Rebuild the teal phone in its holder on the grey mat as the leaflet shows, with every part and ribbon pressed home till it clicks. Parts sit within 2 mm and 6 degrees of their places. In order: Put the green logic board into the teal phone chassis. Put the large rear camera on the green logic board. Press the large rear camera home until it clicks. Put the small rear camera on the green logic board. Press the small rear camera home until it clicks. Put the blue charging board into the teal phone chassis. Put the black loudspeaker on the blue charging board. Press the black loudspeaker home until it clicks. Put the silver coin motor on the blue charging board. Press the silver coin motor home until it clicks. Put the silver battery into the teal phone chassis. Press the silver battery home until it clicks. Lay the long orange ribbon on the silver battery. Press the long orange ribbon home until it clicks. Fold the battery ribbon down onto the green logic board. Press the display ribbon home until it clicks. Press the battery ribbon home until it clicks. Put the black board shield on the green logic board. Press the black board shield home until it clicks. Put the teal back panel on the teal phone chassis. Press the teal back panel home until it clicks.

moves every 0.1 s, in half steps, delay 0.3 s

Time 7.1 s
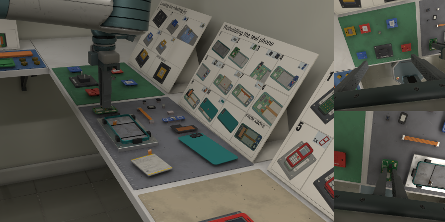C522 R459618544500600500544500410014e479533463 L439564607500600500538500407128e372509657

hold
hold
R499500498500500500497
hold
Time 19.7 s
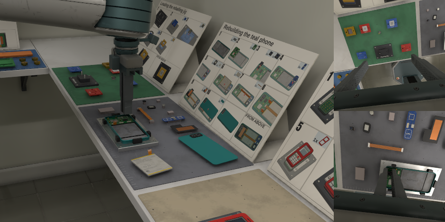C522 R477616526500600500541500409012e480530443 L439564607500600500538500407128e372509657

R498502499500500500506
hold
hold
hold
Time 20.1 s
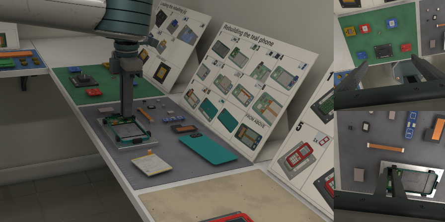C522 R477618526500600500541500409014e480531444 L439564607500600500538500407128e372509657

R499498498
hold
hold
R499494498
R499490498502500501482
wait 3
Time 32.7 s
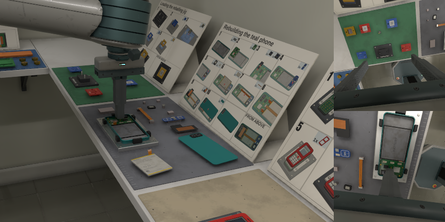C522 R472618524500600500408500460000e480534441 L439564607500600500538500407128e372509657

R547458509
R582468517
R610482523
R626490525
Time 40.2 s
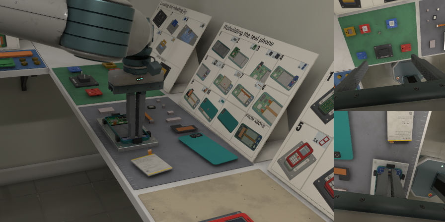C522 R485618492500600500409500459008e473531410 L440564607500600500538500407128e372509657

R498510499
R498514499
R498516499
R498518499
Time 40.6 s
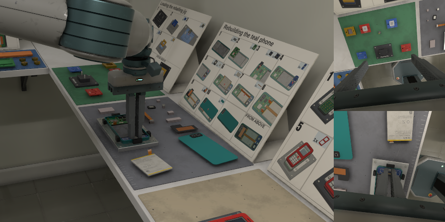C522 R485619492500600500409500459009e473532410 L439564607500600500538500407128e372509657

R498520499
hold
hold
R498510499500500500490
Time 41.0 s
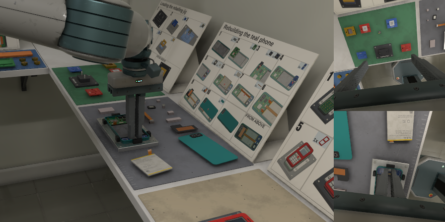C522 R485619492500600500409500459008e473532410 L439564607500600500538500407128e372509657

R498500499500500500510
R498498499499500502506
hold
hold
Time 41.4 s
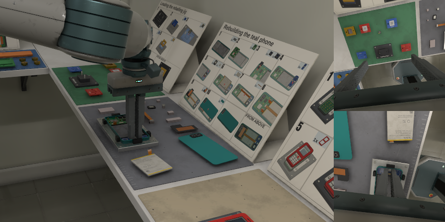C522 R485619492501600500409501459008e473532410 L439564607500600500538500407128e372509657

R496498499500500500500
hold
hold
hold
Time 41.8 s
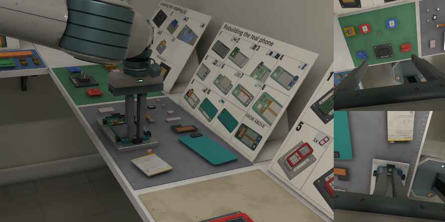C522 R485619493500600500409500459014e473532410 L440564607500600500538500407128e372509657

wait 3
R498500499
hold
hold
R498486501500492500500
R498472506500482500514
R503460526500470500500
R505460549500460500500
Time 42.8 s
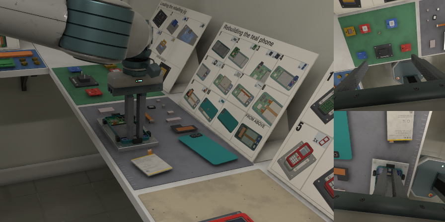C522 R485619492500600500409500459014e473532410 L439564607500600500538500407128e372509657

R506470573500454500500e525484574
R510482590500450500500e528488593
R511490599500450500500
R511496601501450498500
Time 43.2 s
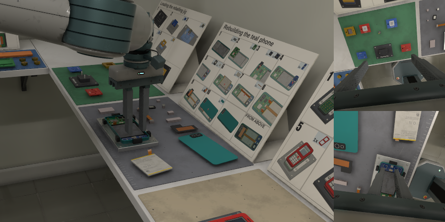C522 R485614496500600500415500447028e474530413 L439564607500600500538500407128e372509657

R511496601501450498500
R511498601501450498500
R511498601500450500500
R510498603500450500500
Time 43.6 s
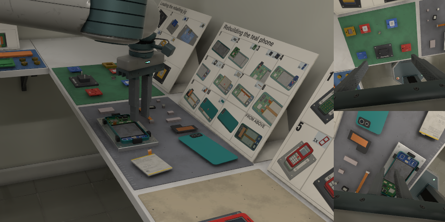C522 R487612511500600500433500426028e479528428 L439564607500600500538500407128e372509657

R510498603501450498500
R510498603502450499500
R511500601502448499500
R511502599502450499500
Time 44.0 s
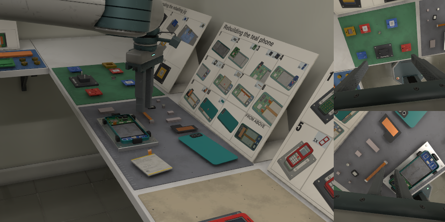C522 R489612527499600499457499410028e480529444 L439564607500600500538500407128e372509657

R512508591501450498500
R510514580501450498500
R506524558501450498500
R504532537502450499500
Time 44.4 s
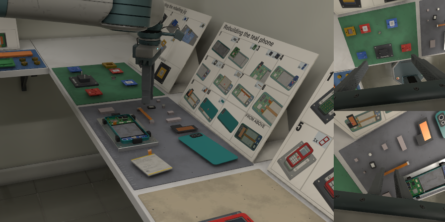C522 R491612544499600500484500401028e480530461 L439564607500600500538500407128e372509657

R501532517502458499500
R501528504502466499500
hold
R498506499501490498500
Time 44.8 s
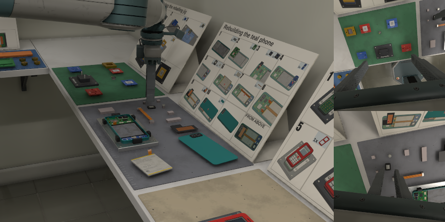C522 R493616556500600500513500401028e477532473 L439564607500600500538500407128e372509657

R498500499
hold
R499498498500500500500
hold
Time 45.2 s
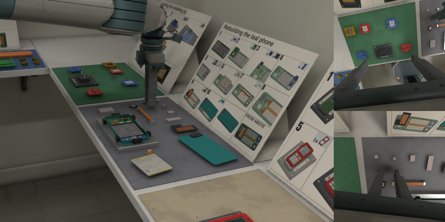C522 R493620556500600500527500404028e477535474 L439564607500600500538500407128e372509657

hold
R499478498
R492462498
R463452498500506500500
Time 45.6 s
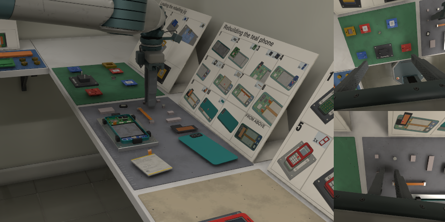C522 R493620557500600500528500404028e477535474 L439564607500600500538500407128e372509657

R430458497500512500500
R403472497500518500500e502480499
R394488499500520500500
R411514500499518502500
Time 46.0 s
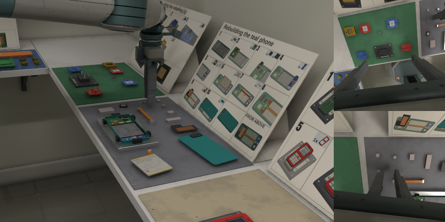C522 R492616557500600500527500404028e477532474 L439564607500600500538500407128e372509657

R436536498499512502500
R464542496499508502500
R482536497
R492522498
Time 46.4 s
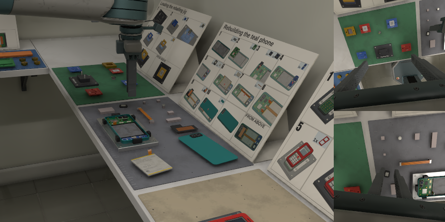C522 R476613557501600500517500401028e478530473 L439564607500600500538500407128e372509657

hold
hold
hold
hold
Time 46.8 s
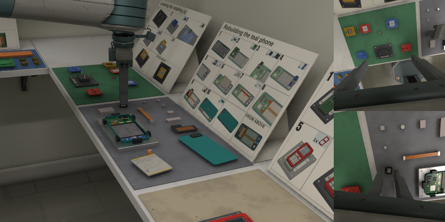C522 R472619557500600500514500401028e477533474 L439564607500600500538500407128e372509657

R495502496
R490506497502498501500
R490510497
R494510498
R499510498
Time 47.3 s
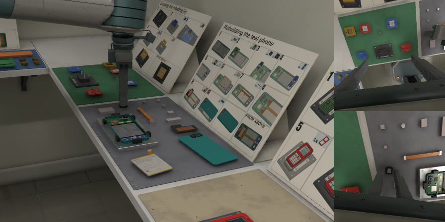C522 R472620557500600500514500401028e477534474 L439564607500600500538500407128e372509657

R499508498
R499506498
R499504498
R499502498
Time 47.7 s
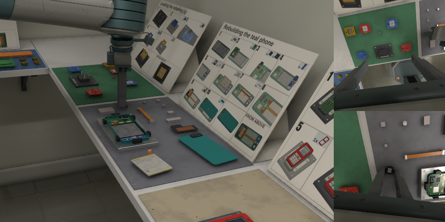C522 R471622557500600500514500401028e477535474 L439564607500600500538500407128e372509657

hold
R499500498500500500497
hold
R499498498500500500497
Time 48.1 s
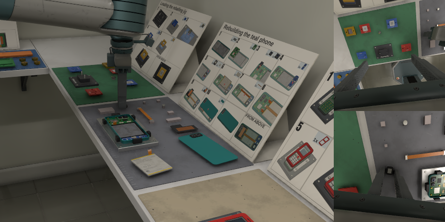C522 R471623557500600501514501401028e477536474 L439564607500600500538500407128e372509657

hold
R499498498500500500497
hold
R499498498500500500497
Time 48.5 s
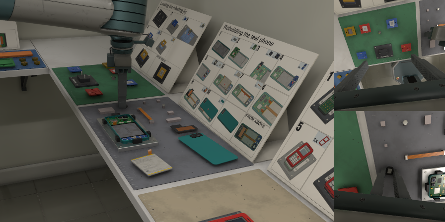C522 R471623557500600500514500401022e477536474 L439564607500600500538500407128e372509657

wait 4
R499474496
R499450487500498500500
R504434457500494500500
R508436421500490500500
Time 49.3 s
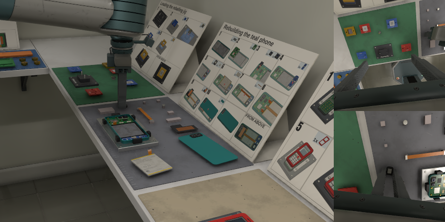C522 R471623557500600500514500401019e477536474 L439564607500600500538500407128e372509657

R514454385500488500500
R517472366500486500500
R516488355500484500500
R517496353499482502500
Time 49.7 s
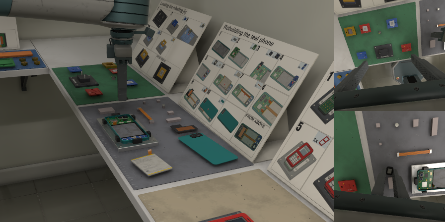C522 R472614550500600500518500402019e479531468 L439564607500600500538500407128e372509657

R516498351498482501500e494490361
R517498351498484501500e486486359
R517498353498484499500
R516500355498484499500
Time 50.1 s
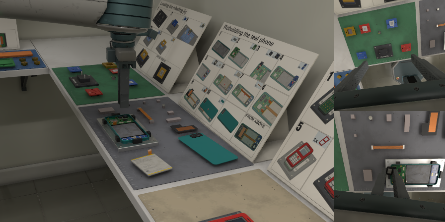C522 R475612527500600501527501404019e481528446 L439564607500600500538500407128e372509657

R513504368500484500500
R510508386499486502500
R507514419
R504520449498494499500
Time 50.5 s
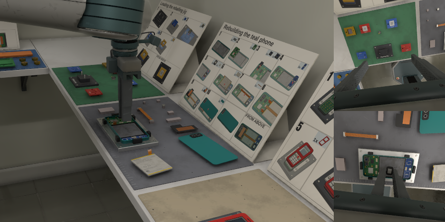C522 R478612503501600500536500407019e477526423 L439564607500600500538500407128e372509657

R501516475
R499510489
hold
R499500498
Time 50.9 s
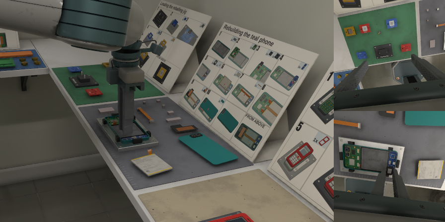C522 R479614490500600501541501409019e473527408 L439564607500600500538500407128e372509657

hold
hold
R498504499500502500490
R498508501500502500490
R498512501500502500490
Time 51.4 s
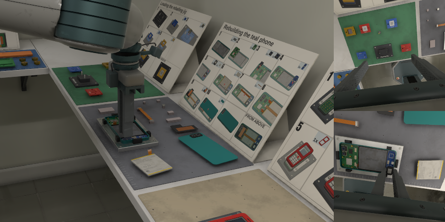C522 R479615490500600500541500409019e472527407 L439564607500600500538500407128e372509657

R498512499500500500500
R498510499
R498506499500500500510
R498502499500500500506
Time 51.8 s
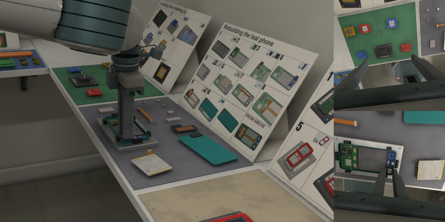C522 R479617490500600500540500408019e472528407 L439564607500600500538500407128e372509657

hold
hold
hold
hold
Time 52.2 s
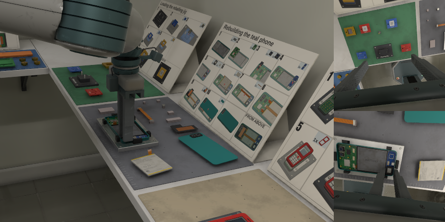C522 R479618490500600500540500408025e472529408 L439564607500600500538500407128e372509657

R498494499
R498492499500500500475
R498492499
R498494499
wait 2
R499500502
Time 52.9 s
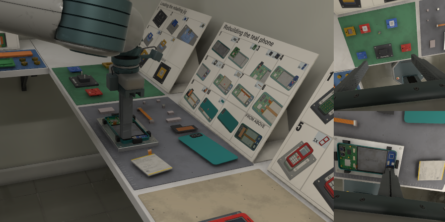C522 R479617490500600500540500408000e472529408 L439564607500600500538500407128e372509657

R503502503
R503506503
R501512502
R500514500
R498514499
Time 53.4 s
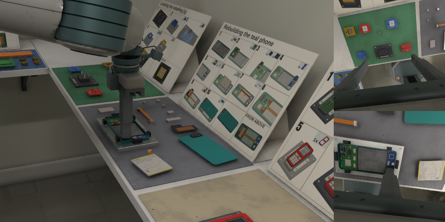C522 R479617490500600500540500408000e472529408 L439564607500600500538500407128e372509657

R498516499e502506507
R498516499e502506507
R498516499e502506507
Re501506502
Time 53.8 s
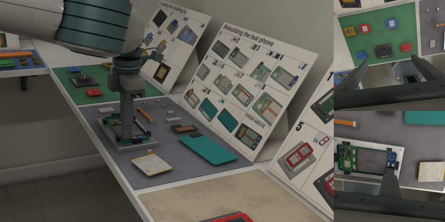C522 R480618490500600500540500408000e473529408 L439564607500600500538500407128e372509657

hold
hold
hold
R498506499
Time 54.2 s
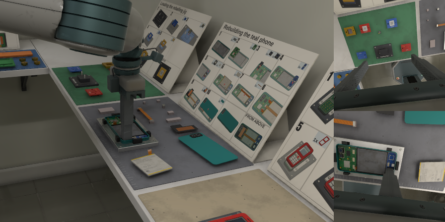C522 R480619490500600500540500408000e473529409 L439564607500600500538500407128e372509657

R498494501
R500478506
R505462518502500501518
R515458548
R527466580
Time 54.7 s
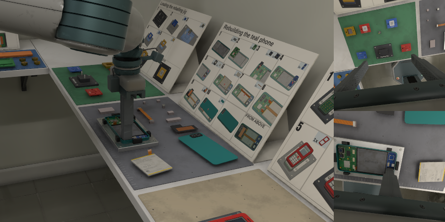C522 R480618490500600500540500408000e473529409 L439564607500600500538500407128e372509657

R536480606
R543490620
R543496625
R543498625e521504631
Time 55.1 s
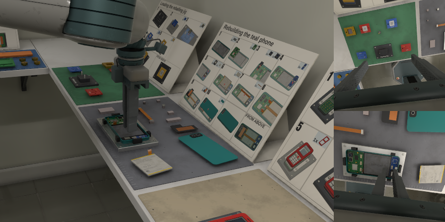C522 R482613496500600500540500408018e475526414 L439563607500600500538500407128e372509657

R543498625501500498500e515500631
R543496625e508504633
R544498625
R544498623
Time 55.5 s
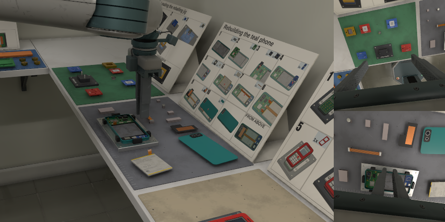C522 R490612516499600500540500408018e480527433 L440564607500600500538500407128e372509657

R545500621
R544502616
R537512602
R529522581
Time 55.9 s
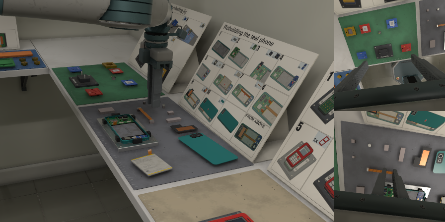C522 R497612537499600500540500408018e480528455 L439564607500600500538500407128e372508657

R519528551
R511528526
R504520507
hold
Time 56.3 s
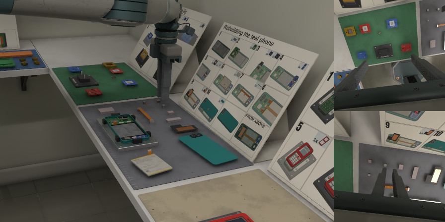C522 R503614554499600499540500408018e477530475 L439564607500600500538500407128e372508657

hold
hold
hold
hold
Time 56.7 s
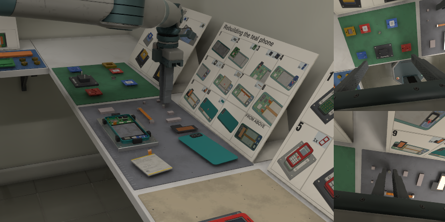C522 R505618558500600500540500408018e476533479 L439564607500600500538500407128e372508657

hold
R499498496
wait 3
R499504498
R499510498
R499514498
R499512498
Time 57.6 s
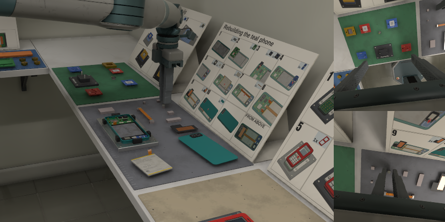C522 R505618558500600500540500408018e476533479 L439564607500600500538500407128e371508657

R499510498
R499506498
hold
hold
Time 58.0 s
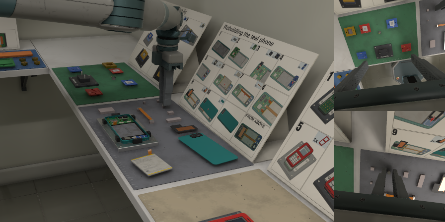C522 R505620558500600500540500408018e476534479 L439564607500600500538500407128e371508657

R499500498500500500497
R499500498500500500496
hold
R499498498500500500497
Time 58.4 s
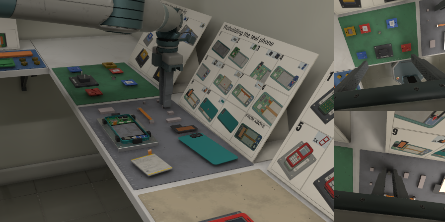C522 R505621558500600500540500408018e475535479 L439564607500600500538500407128e371508657

hold
R497498497500500500497
hold
hold
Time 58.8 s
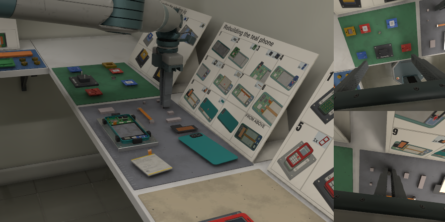C522 R505621558500600500540500408011e475535479 L439564607500600500538500407128e371508657

hold
hold
R499474496500500500496
R498454487
R490442456
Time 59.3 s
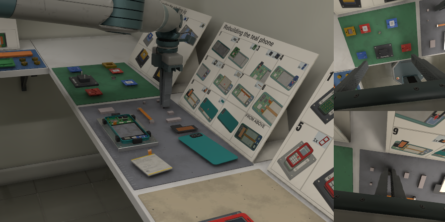C522 R505621558500600500540500409009e475535479 L439564607500600500538500407128e371508657

R481446420500500500508
R474462388
R470478371
R469490362499500502508
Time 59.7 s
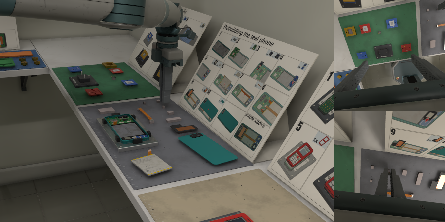C522 R505616556500600500540500408008e477532476 L439564607500600500538500407128e372508657

R467496362
R465498359499500502500e499488365
R465500359
R467500360
